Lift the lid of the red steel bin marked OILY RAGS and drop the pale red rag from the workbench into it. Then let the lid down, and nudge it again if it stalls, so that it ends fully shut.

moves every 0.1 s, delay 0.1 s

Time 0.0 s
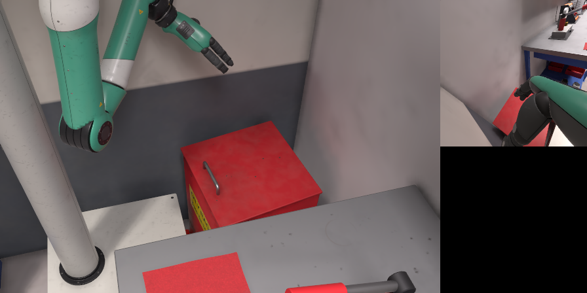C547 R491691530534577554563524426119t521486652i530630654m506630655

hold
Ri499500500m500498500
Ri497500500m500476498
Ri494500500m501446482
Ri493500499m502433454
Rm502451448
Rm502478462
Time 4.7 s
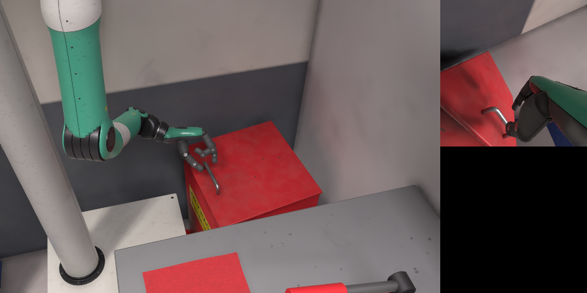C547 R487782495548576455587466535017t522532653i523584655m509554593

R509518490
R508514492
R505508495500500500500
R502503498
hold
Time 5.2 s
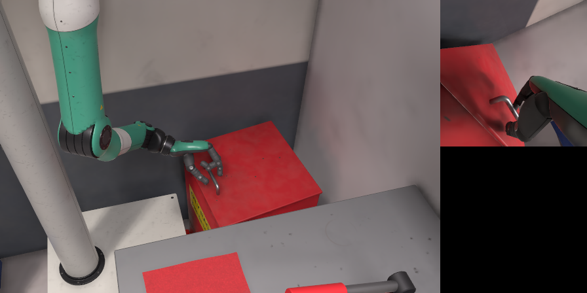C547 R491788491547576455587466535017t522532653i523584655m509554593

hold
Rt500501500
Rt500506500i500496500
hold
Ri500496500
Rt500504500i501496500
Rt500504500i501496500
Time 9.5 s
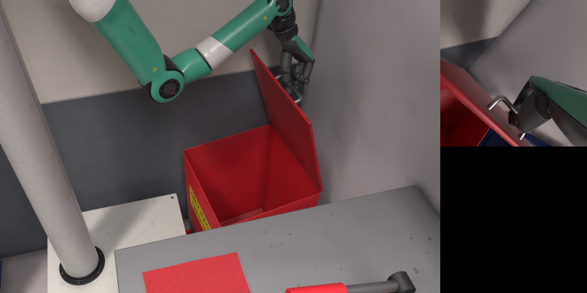C547 R551718515485584448587536534000t522550652i526564654m509556579

R501496501i499500500
Rt500499499i500501499
R502491504t500499500i500501499
R503483510t500498500i500501499
R503478511500500499500t500491500i499508499m500500502
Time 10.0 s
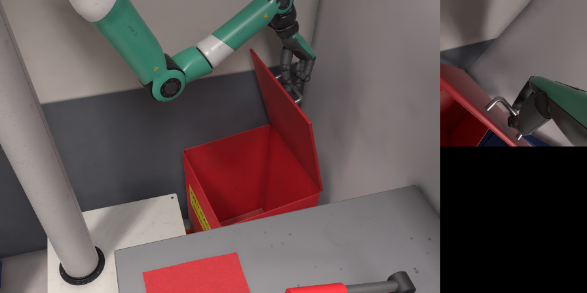C547 R552714517485585449587536534000t522544653i524573655m509556579

R502476507500500498500t500484499i498513498m500498509
R497478493500500498500t500480500i497521500m500499506
R493478475500500497500t500481501i498520501m500499509
R488480461501501496500i499513501m500500507
R486482455501501496500
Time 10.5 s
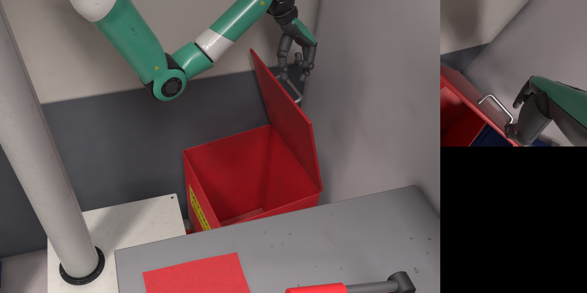C547 R549702509491586450589530534032t522521653i522595655m509554589

R485484452500500497500m500500503
R484486450500500498500t500499500
R483489449499501498500
R483490450499501498500
R483491450499501498500
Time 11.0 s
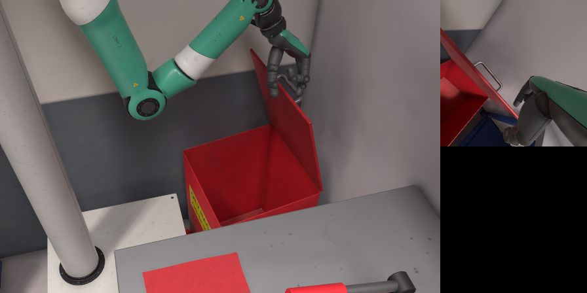C547 R540694482496587451591524535036t522519654i522597655m509554592

R482493449500501497500
R481495449499501497500
R481495450499501498500
R480496451499502498500
R479497451499502497500
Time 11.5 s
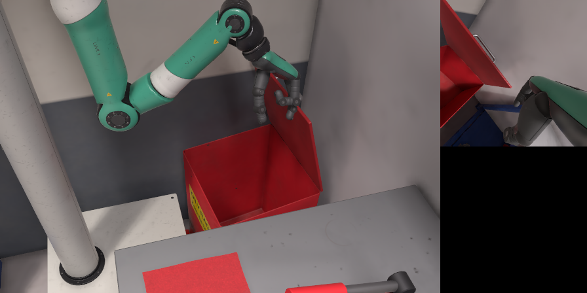C547 R530691454500588452593518533036t522519654i522597655m509554592

R479498451498501497500
R479499450498502497500
R478500451498502497500
R478501452498502497500
R477501452498502497500
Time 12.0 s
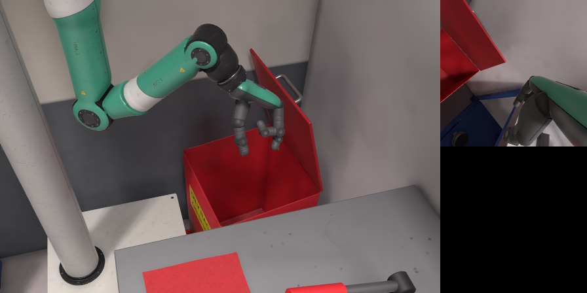C547 R518690426505587451594512531036t522519654i522597655m509554592

R476501452498502497500
R476501452498502497500
R476502452497502497500
R475502452497502496500
R474502453498502496500
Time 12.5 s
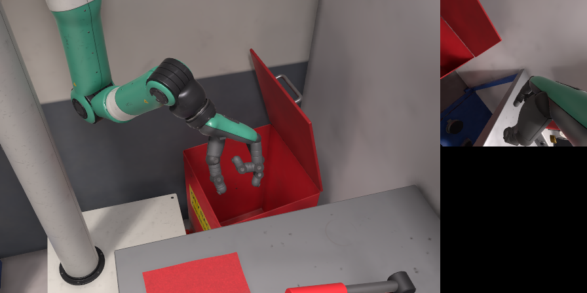C547 R504690400510585449596505528036t522519654i522597655m509554592

R475501453498502497500
R475502453497502497500
R474502453497502497500
R474501453498502498500
R476501457499502499500
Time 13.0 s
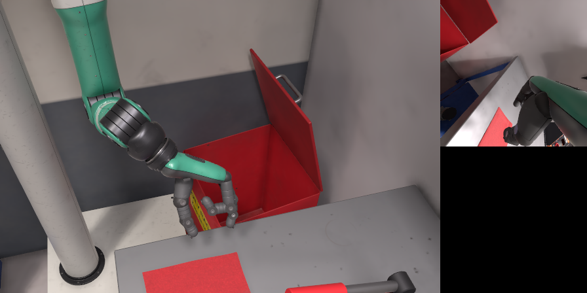C547 R489691374515582445597499526036t522519654i522597655m509554592

R480501463499502499500
R487500476
R495500490
R499500498
hold
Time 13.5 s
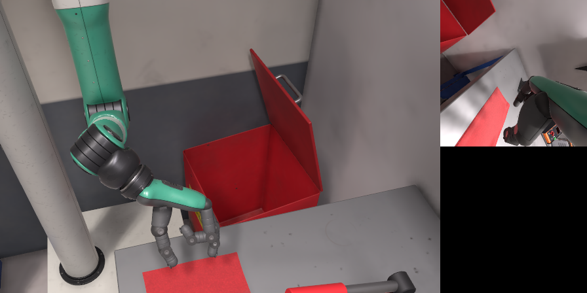C547 R483691363515582445597498524036t522519654i522597655m509554592

R500500501500500500500
R502510497
R504525490
R504534488
R503535491
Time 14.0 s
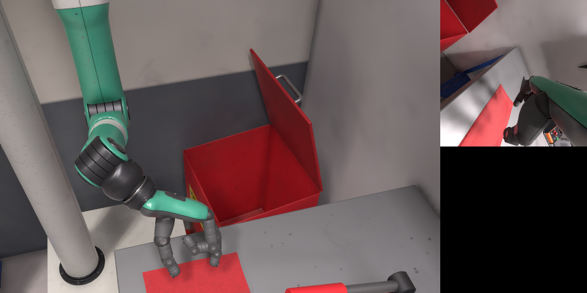C547 R485700359515582445597498524036t522519654i522597655m509554592

R502529495
R501521498
R500512499
R500505500
hold
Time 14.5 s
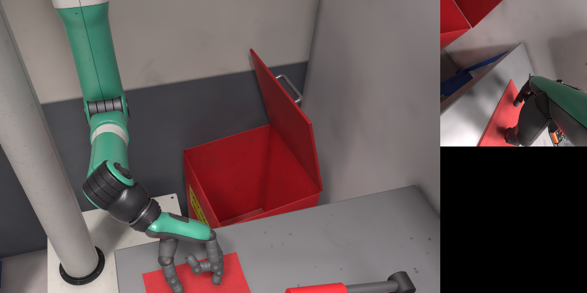C547 R485710358515582444597499524036t519519653i522597655m509554592

Rt503499500
Rt504501500
Rt503505500i500495500
hold
Rt502505500
Rt503505500i501495500
Ri501495500
Rt503505500i501495500
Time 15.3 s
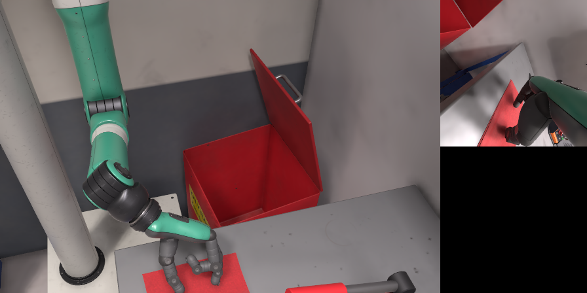C547 R485710358515581444597498524031t519522653i521594655m509554592

Ri501494500
Rt503505500
Ri501494500
Rt502505500i501493500
Rt502505500
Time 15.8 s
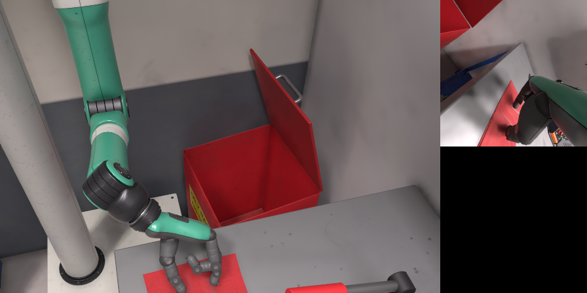C547 R485709358516581444597498524026t519526653i522590655m509554592

Rt502505500i501492499
Rt502505500i501492499
Rt502505500i501492499
Rt502505500
Rt502505500i501494500
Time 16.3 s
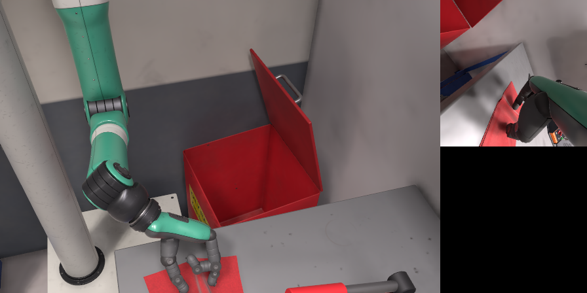C547 R485709358516581444597498524020t519530653i522586655m509554592

Rt502505500i501494500
Rt502505500i501493500
Rt501505500i501492500
Rt501505500i501491499
Rt501505500i501489499
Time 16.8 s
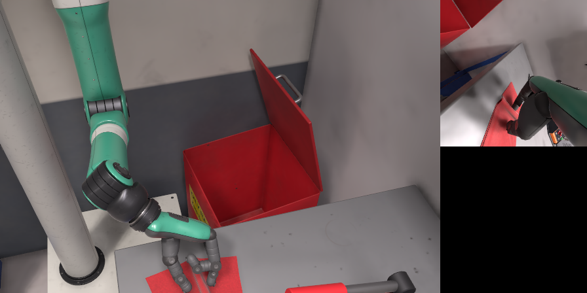C547 R485709358516581444597497525012t520536653i522584656m509554592

Rt501505500i502488499
Rt501505500
Rt501505500i502488499
Rt500505500i502487498
Rt500505500i502486498
